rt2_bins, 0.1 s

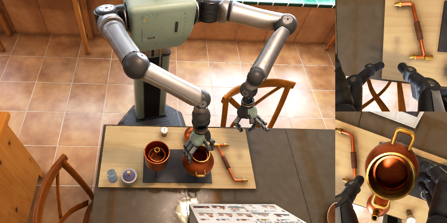R 622 74 970, 25 5 -97, 17 -98 0, 106, tips 0 -63 145, 23 61 147, 0 61 147, -23 61 147. L 543 339 959, 34 8 -94, -25 -96 -17, 25, tips 0 22 145, 23 -99 132, 0 -21 147, -23 -99 132. Base. Camera 1147 -277 2164, -54 18 -82, 24 97 5

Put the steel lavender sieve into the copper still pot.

0 128 126 134 128 128 128 71 128 131 128 128 125 128 128 125 128 128 125 128 128 128 128 128 128 128 205 128 128 128 128 128 128 128 128 128 128 128 128 128 128 128
